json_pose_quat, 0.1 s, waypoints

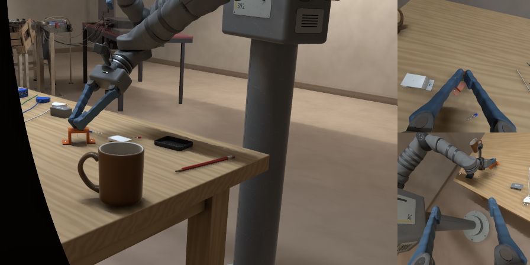R 398 -223 1139, 1 80 -60, 84 -33 -42, 124. L 690 114 852, 70 25 -66, 34 -94 0, 3. Camera 1085 1230 1169, -53 -80 -27, -84 54 5
{"right": {"position": [0.398, -0.223, 1.139], "rotation": [0.388, -0.787, -0.428, -0.217], "gripper": 0.124}, "left": {"position": [0.690, 0.114, 0.852], "rotation": [0.070, -0.898, -0.158, -0.404], "gripper": 0.003}}

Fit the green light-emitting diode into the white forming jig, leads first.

{"left": {"position": [0.690, 0.114, 0.869], "rotation": [0.069, -0.900, -0.157, -0.402], "gripper": 0.002}}
